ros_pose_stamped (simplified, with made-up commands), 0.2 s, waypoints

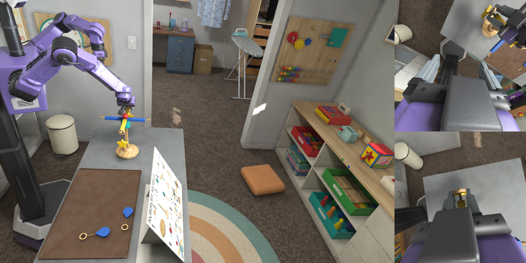R 540 -158 256, 25 56 -79, 92 -40 1, 29. L 417 -51 452, 0 0 -100, 0 -100 0, 94. Base. Camera 230 -1433 992, 45 70 -56, 88 -47 12
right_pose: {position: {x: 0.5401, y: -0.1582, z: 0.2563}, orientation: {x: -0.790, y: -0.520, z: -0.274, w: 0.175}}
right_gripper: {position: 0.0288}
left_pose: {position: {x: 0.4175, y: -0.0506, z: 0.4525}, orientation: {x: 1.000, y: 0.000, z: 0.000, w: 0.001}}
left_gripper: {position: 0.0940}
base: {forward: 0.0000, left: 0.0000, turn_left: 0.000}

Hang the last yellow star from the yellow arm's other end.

right_pose: {position: {x: 0.5353, y: -0.1685, z: 0.2516}, orientation: {x: -0.790, y: -0.520, z: -0.273, w: 0.175}}
right_gripper: {position: 0.0000}
left_pose: {position: {x: 0.4176, y: -0.0502, z: 0.4525}, orientation: {x: 1.000, y: 0.000, z: 0.000, w: 0.001}}
